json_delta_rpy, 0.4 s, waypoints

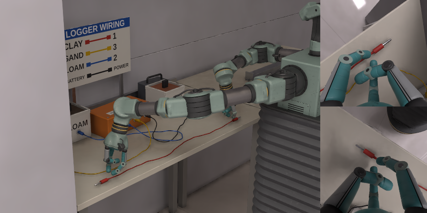R 420 2 895, -1 -34 -94, 2 94 -34, 24, tips 0 29 102, 13 8 146, -13 8 147. L 416 763 893, 1 34 -94, 2 94 34, 24, tips 0 -28 102, 13 -8 146, -14 -8 146. Base. Camera -900 1849 1821, 65 -67 -37, -72 -70 0

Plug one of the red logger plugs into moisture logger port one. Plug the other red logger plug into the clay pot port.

{"right": {"position": {"x": -0.3, "y": -10.4, "z": -30.3}, "rotation": {"roll": -0.1, "pitch": 0.1, "yaw": 1.0}, "grip": 0.16, "thumb": {"thumb_x": 0.0, "thumb_y": -0.1, "thumb_z": 0.1}, "index": {"index_x": 0.2, "index_y": 0.5, "index_z": -0.3}, "middle": {"middle_x": -0.3, "middle_y": 0.0, "middle_z": 0.1}}, "left": {"position": {"x": 4.9, "y": 8.6, "z": -29.2}, "rotation": {"roll": 0.0, "pitch": 0.0, "yaw": 0.7}, "thumb": {"thumb_x": 0.0, "thumb_y": -0.3, "thumb_z": -0.1}, "index": {"index_x": -0.8, "index_y": 0.5, "index_z": -0.6}, "middle": {"middle_x": 0.4, "middle_y": 0.4, "middle_z": -0.4}}, "base": {"forward": 0.1, "left": 0.1, "turn_left": 0.0}}
